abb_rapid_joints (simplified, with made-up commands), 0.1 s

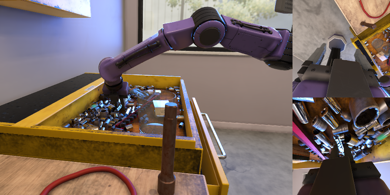R joints 109 19 -41 55 18 -72 -61, 458 -676 34, -38 -44 -82, 76 -65 0, 20. L joints 142 -14 39 43 28 -123 79, 527 -28 351, 0 0 -100, 0 -100 0, 94. Torso joints 720. Camera 795 33 307, -53 -80 -30, -84 55 2
T_ROB_R: MoveAbsJ [109.0,18.5,-41.0,55.5,17.8,-72.2,-61.5], v10, fine, tool0;
T_ROB_R: g_MoveTo 20.0;
T_ROB_L: MoveAbsJ [141.8,-13.5,39.0,42.6,28.1,-122.9,79.0], v10, fine, tool0;
T_ROB_L: g_MoveTo 94.0;
Set_torso [719.5];

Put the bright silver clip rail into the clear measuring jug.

T_ROB_R: MoveAbsJ [109.0,18.5,-40.9,55.6,17.8,-72.1,-61.5], v10, fine, tool0;
T_ROB_R: g_MoveTo 0.0;
T_ROB_L: MoveAbsJ [141.8,-13.6,39.0,42.6,28.2,-123.0,79.1], v10, fine, tool0;
